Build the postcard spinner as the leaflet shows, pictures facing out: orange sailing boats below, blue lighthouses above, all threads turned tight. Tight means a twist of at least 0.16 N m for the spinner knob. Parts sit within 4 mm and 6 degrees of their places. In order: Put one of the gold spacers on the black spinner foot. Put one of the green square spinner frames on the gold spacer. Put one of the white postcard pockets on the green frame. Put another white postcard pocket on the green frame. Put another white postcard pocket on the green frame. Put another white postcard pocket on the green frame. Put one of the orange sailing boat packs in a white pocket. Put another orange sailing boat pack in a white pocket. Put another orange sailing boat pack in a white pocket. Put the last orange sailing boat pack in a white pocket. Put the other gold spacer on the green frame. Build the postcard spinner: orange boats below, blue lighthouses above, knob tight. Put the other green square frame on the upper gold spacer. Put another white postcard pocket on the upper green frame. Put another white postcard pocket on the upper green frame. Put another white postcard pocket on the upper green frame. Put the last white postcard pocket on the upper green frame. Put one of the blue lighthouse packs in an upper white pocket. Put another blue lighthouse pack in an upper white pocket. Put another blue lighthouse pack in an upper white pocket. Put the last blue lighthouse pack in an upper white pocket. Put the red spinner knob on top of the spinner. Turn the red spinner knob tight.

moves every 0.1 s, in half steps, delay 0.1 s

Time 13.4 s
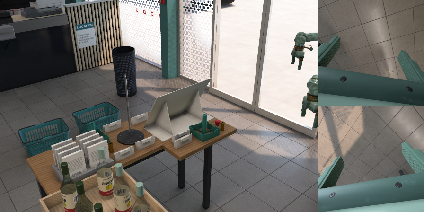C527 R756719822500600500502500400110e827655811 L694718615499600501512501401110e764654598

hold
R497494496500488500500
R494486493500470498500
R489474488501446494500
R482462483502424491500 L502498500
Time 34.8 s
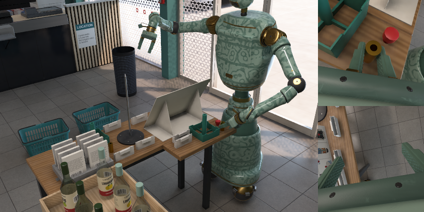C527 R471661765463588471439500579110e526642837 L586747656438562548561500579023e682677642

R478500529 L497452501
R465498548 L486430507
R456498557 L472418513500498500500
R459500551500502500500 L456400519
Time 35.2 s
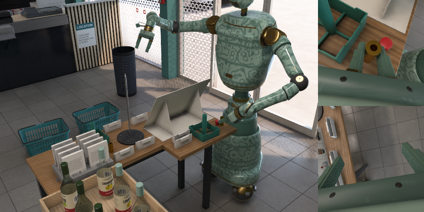C527 R466661772463588471439500579110e527641839 L584736657438562548561500579023e683673640

R469500539 L445388523500496500500
R484500521 L442382526500496500500
L437378531502496501500
L435380536502496501500
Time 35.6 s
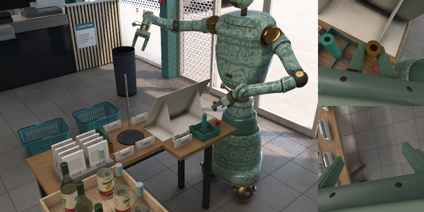C527 R460661779463588471440500580110e528640841 L573712662437562546559500581023e679665634

L432382537500494500500
L432386542500494500500e428472484
L430388547501494503500e419472489
L426392552501494503500
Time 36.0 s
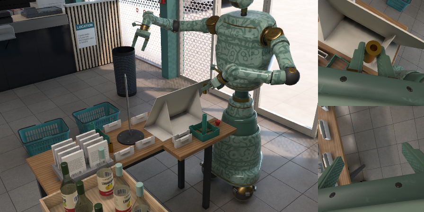C527 R460661779462588472440500580110e528640841 L558688671435562544556500583023e666660630

L424396555501494503500
L421404561499494502500
L419408566500494500500
L416412572502494501500
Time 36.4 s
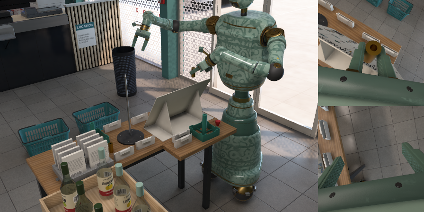C527 R460661779462588472440500580110e528640841 L542667683433561541552500585023e645653631

L417418576501494503500
L416420578501494503500
L418420577499492502500
L424420575499490502500
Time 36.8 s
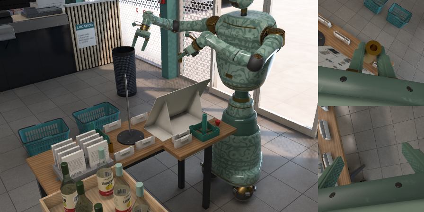C527 R460661779462588472440500580110e528640841 L524649699431561539549499587023e622643640

L431422569497488501500
L450432552498488499500
L472448533498488499500
L490470513500492500500
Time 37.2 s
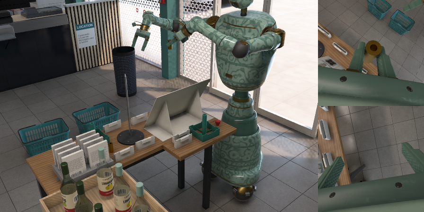C527 R460661779462588472440500580110e528640841 L511634712429562532541500591023e605629654

R503498499
hold
hold
hold
B500498502
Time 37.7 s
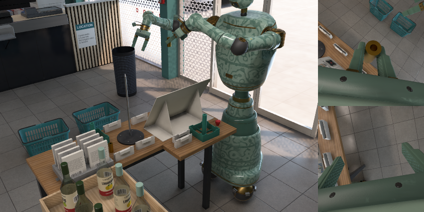C527 R460661779462588472440500580110e528640841 L510632713428562531539500592023e603626657

B499496505
B498492508
B497489512
B497486516
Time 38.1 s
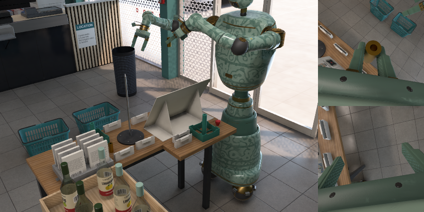C527 R459661778463588471439500579110e526640842 L510632712427562530538500593023e604626658

B496483519
B495479522
B494476525
B494473529
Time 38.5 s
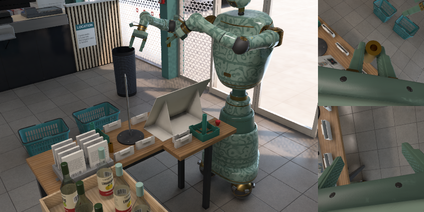C527 R455661775464588469434500576110e519640842 L510632712426562526533500594023e607626662

B494471532
B493469534
B492466537
B492463540
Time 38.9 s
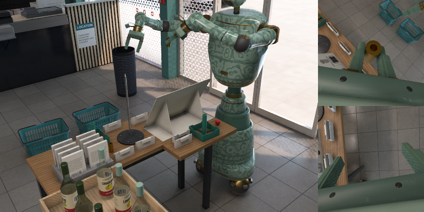C527 R449661769467588466428500569110e507640842 L509632712424562519524500597023e610626671

B492461542
B492459544
B491457546
B491456547
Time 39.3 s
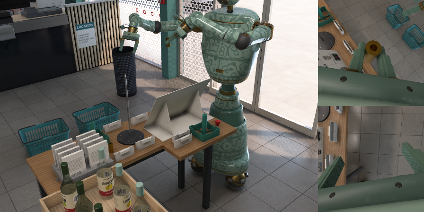C527 R442661761472588462420500560110e490640839 L509632711422562509512500599023e614626683

B491454549
B491453550
B490452552
B490452553
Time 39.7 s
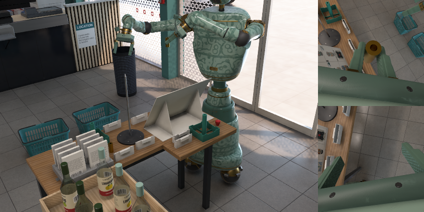C527 R435661749477588459412500548110e471640834 L508632710421562498498500600023e616626697

B490451552
B490450553
B490451553
B490451553
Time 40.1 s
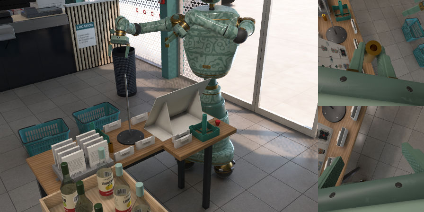C527 R429661736484588456406500534110e452640826 L507632709423562486482500598023e616626713

B490451553
B490452552
B491453551
B491454550
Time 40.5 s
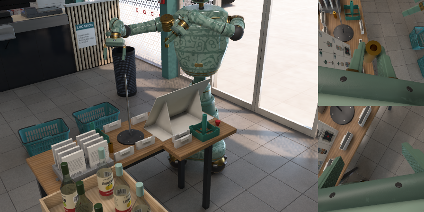C527 R426661723491588454402500518110e434640815 L507632708426562474467500594023e614626729

B491455548
B491456546
B491458545
B491460544
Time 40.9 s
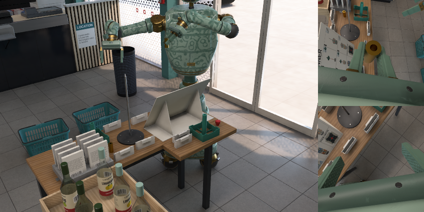C527 R424661709498588453400500504110e419640802 L507632706430562464454500589023e609626742

B492462541
B493464539
B493467536
B493469533
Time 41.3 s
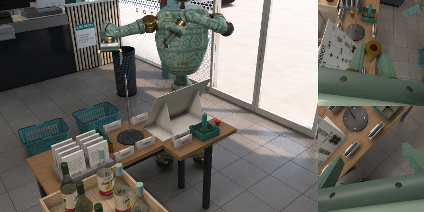C527 R424661698504588453400500492110e408640789 L507632705435562455443500582023e604626754

B493472530
B494475527
B495478524
B496481521
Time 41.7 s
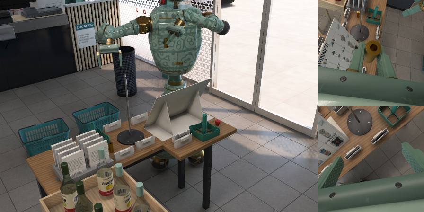C527 R425661690508588454401500483110e401640779 L507632704440562450436500577023e600626762

B496484518
B497487514
B498490510
B499493507
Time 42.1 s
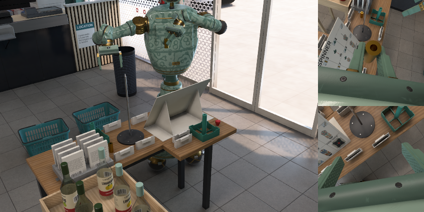C527 R426661685511588454403500477110e397640773 L507632704443562446432500573023e597626766

hold
B500498502
B500495502
B501489505
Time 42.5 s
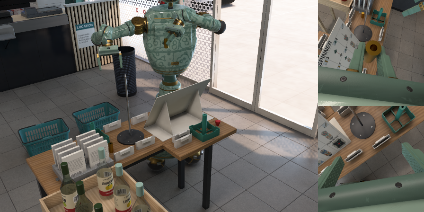C527 R427661683511588454403500476110e396640771 L507632703443562446431500572023e596626767

B502483507
B503478510
B504474512
B504469514
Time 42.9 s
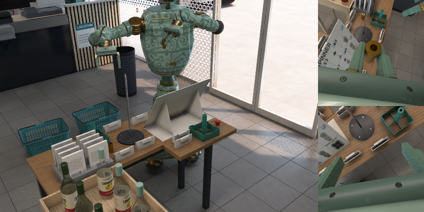C527 R424661680512588454403500474110e391640766 L504632701444562445429500571023e591626766

B505464516
B505460517
B506456519
B507453521
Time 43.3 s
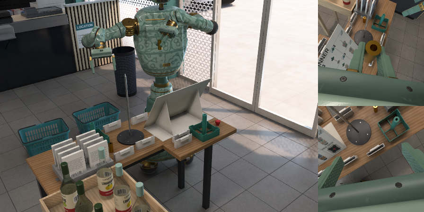C527 R417661670514588455405500470110e381640755 L496632695447562442426500568023e581626764

B508450522
B508447523
B508445525
B508444525
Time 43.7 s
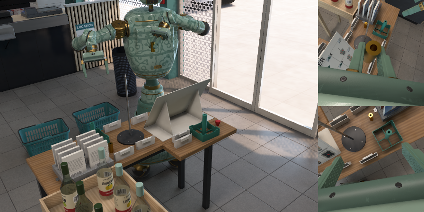C527 R409661656517588456407500464110e367640738 L486632686451562439422500563023e566626760

B508443525
B508442526
B508441526
B508442525
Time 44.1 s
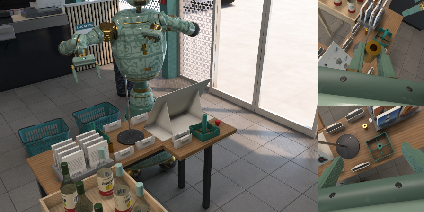C527 R401661639520588457410500457110e353640718 L476632675456562435418500557023e549626755

B509442525
B509444525
B508446524
B507448523
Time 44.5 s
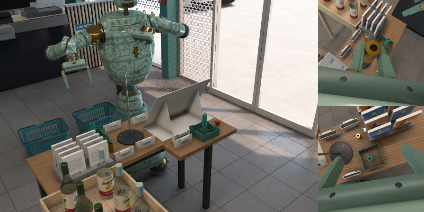C527 R393661621524588459413500450110e340640696 L465632662461562432414500550023e533626748

B507450522
B507454520
B506458519
B505462517
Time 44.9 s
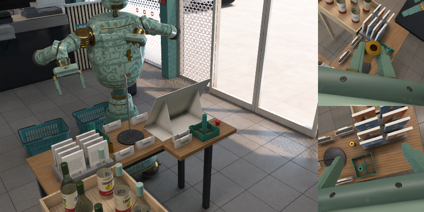C527 R388661605526588461417500445110e330640677 L457632651465562430410500545023e519626741

B504466515
B504470513
B504475511
B503480509
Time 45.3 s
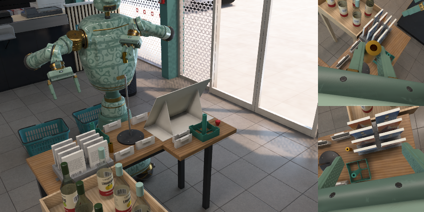C527 R385661594528588462419500441110e324640663 L452632643468562428409500540023e510626735

B502485507
B501491504
B500496502
L501498503
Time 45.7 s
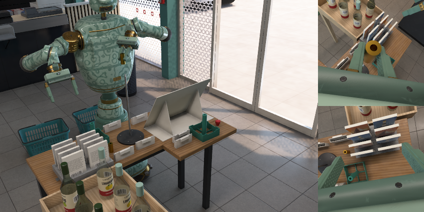C527 R384661588529588463421500439110e322640656 L450632639470562428408500538023e506626733

hold
hold
hold
L499522502
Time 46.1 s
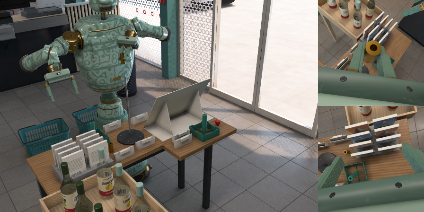C527 R385661588529588463421500439110e322640656 L450632639470562427408500538023e506626733

L502544505
L502554505
L503550504
L501532503498502499500
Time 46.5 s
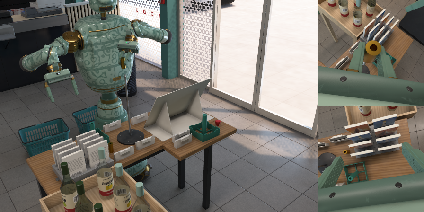C527 R385661588529588463421500439110e322640656 L450640639470562427408500538023e507631734

hold
L499498502500500500500
L499498502
hold
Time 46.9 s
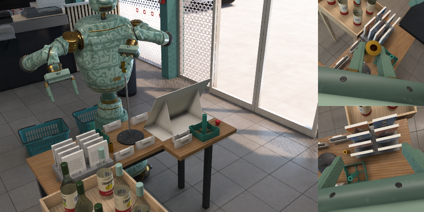C527 R385661588529588463421500439110e322640656 L451644640470562427408500539023e508634734

hold
L504506502
L506516501
L506520501
L504520502
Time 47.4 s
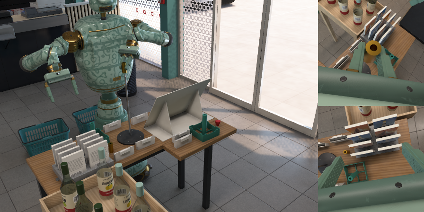C527 R385661588529588463421500439110e322640656 L451645640470562427408500539023e508635735

L502518501
L499518502
L499518502
L499516502
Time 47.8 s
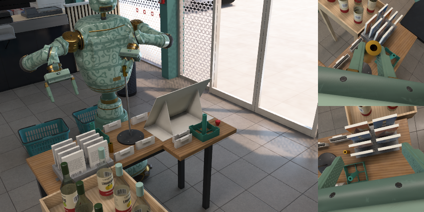C527 R385661588529588463421500439110e322640656 L452650639470562427408500539023e509637735

L500510500
hold
hold
hold
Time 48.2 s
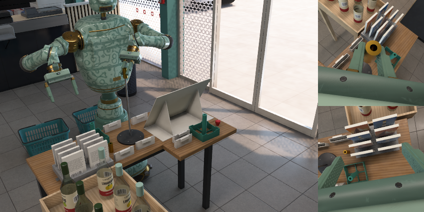C527 R385661588529588463421500439110e322640656 L452652639470562427408500539023e509639736

L499522502
L499546502
L500568500
L499580502
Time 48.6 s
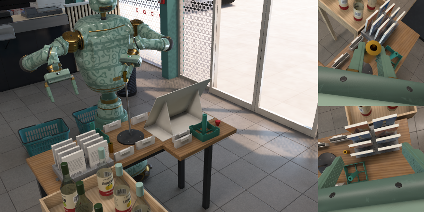C527 R385661588529588463421500439110e322640656 L452659639470562427408500539023e509642736

L499586502
L499588502
L499588502
L499588502
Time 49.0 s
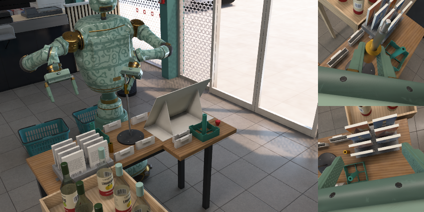C527 R385661588529588463421500439110e322640656 L452677639470562427408500539023e508653739

L499588502
L499588502
L499586502
L499586502
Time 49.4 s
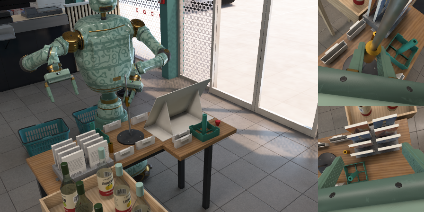C527 R385661588529588463421500439110e322640656 L452697639470562427408500539023e505664741

L499588502
L499586502
L499586502
L497586501
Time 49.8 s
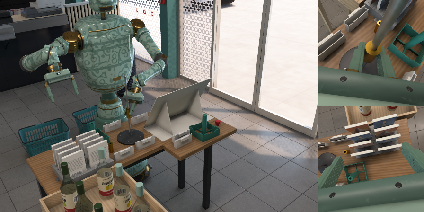C527 R385661588529588463421500439110e322640656 L452715639470562427408500538023e500673744

L496586503
L496586503
L496578503
L496566503
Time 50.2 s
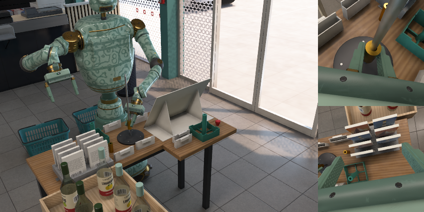C527 R385661588529588463421500439110e322640656 L452734639470562427408501538023e492680745

L496548503
L496528503500502500500
L496512503
hold
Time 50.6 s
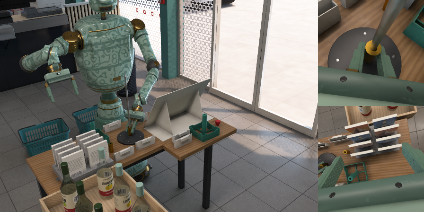C527 R385661588529588463421500439110e322640656 L452743639470561427408501539023e487682744

hold
R502520514497486496483 L496502503500500500519
R507544532493468492460 L497500505
R513572552488446488460 L504490520
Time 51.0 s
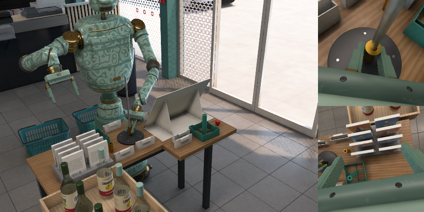C527 R385664590533587463425500434093e320640657 L452744640470561427408501539039e486682744

R521592569487430481478 L515472534502500501500
R527606583489420477500 L526458543
R528606586492418474500 L529442542503498499500
R524608586495416473500 L537422539503496499500
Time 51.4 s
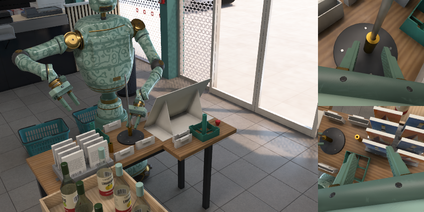C527 R390684605558579480467500405055e308636666 L455737647470562427408500538042e494684751

R517606585498416472500 L543404536505494498500e571466531
R512604587502420472500e528580493 L550388535505492498500e573450523
R510598587503430475500e537586493 L555378534507490499500e573438519
R515580562503454484500 L561374535507488499500
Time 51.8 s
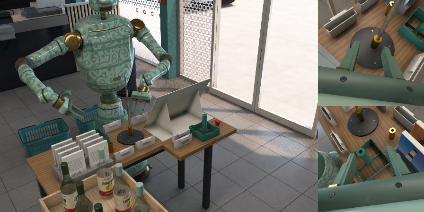C527 R393706623573565520525501403055e310647666 L465716654475565428406501533042e508678758

R521560536501478494500 L565376539510486498500
R516532514 L572378545510482498500
R505512504 L578388550512478497500
L589398555514472498500
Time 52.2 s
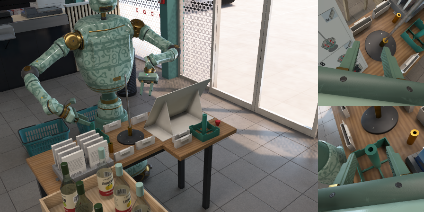C527 R397717629573561531540500408055e316658666 L479691663484569430402500522042e522664763

L601416563516466499500
L614446573518456500500
L623474582520448500500
L625482587519448502500
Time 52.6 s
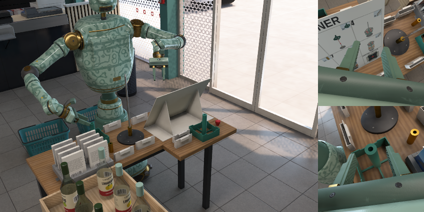C527 R396717629572561531540500408055e316658666 L500677677503577436400500494042e531650773

L623480591519450502500
L618470593516454503500
L613458593514456504500
L606450589513460506500
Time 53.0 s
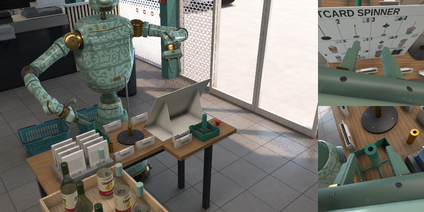C527 R396717629572561531540500408055e316658666 L525672696521584450408500461042e536642788

L600446584511466505500
L580452569509474504500
L556462550507482503500
L529478527504490502500
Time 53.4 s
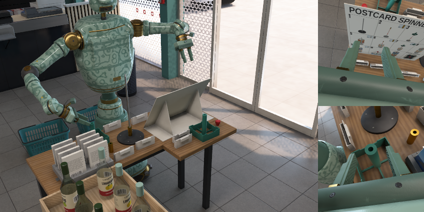C527 R396717629572562531540500408055e316658666 L544662712528588461419500442042e537634801

hold
hold
hold
hold
R506512505500498500500
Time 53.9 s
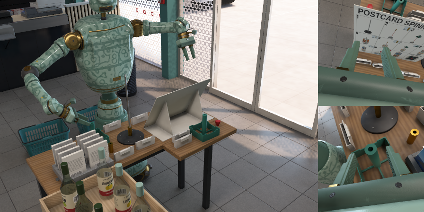C527 R396717629572562531540500408055e316658666 L546660714529588463421500439042e537633803

R516528508
R522538510
R522540510
R522536510498500499500
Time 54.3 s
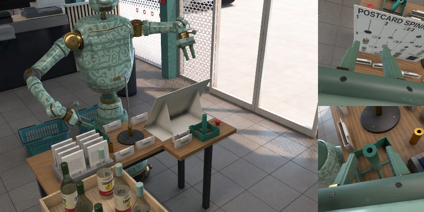C527 R400723631572561532540500409055e318662666 L546660714529588463421500439042e537633803

R518532508
R510520507
hold
R500500500500500500500
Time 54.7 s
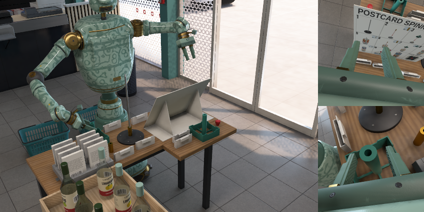C527 R403729632572561532540499409055e322667666 L546660714529588463421500439042e537633803

R500498500500500500491
hold
R498500499500500500491
hold
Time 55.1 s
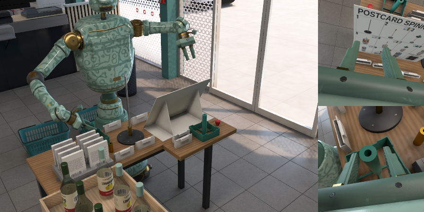C527 R403729632572561532540499409037e322667666 L546660714529588463421500439042e537633803

R500498500500500500491
hold
R499498502500500500491
R499500502
